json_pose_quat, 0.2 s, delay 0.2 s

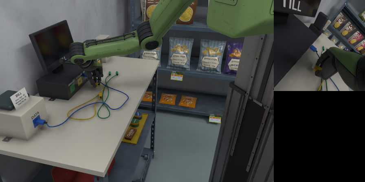R 347 -537 33, -11 2 -99, -57 -82 5, 12, tips 15 34 124, 24 61 125, 6 61 125, -10 41 57. Base. Camera 496 444 539, -30 -82 -49, -94 34 0
{"arm": {"position": [0.347, -0.537, 0.033], "rotation": [0.008, 0.953, -0.298, -0.057], "gripper": 0.012, "thumb": [0.015, 0.034, 0.124], "index": [0.024, 0.061, 0.125], "middle": [0.006, 0.061, 0.125], "ring": [-0.010, 0.041, 0.057]}, "base": [0.000, 0.000, 0.000]}

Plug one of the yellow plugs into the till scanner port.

{"arm": {"position": [0.361, -0.535, 0.047], "rotation": [0.030, 0.949, -0.311, 0.030], "gripper": 0.000, "thumb": [0.018, 0.063, 0.111], "index": [0.021, 0.045, 0.119], "middle": [0.005, 0.046, 0.118], "ring": [-0.010, 0.042, 0.056]}}
